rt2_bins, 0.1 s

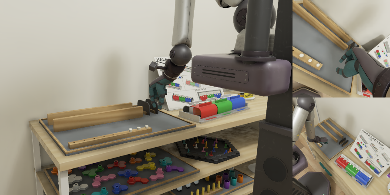R 407 92 103, 0 0 -100, 100 2 0, 11, tips 15 29 125, 15 65 125, 6 44 74, -9 40 66, -22 39 59. Base. Camera -440 708 369, 81 -54 -22, -55 -83 1

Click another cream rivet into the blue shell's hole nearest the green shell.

0 125 147 128 128 128 127 225 128 128 128 128 128 128 128 128 128 128 128 128 128 128 128 128 128 128
